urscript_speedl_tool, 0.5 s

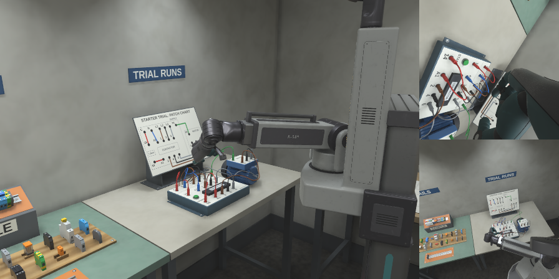R -4 420 1291, 40 42 81, -85 50 16, 22, tips 17 20 105, 16 76 105, 6 36 87, -9 31 79, -18 33 70. Base. Camera 667, 0 26 97, 100 1 0

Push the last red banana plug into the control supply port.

halt
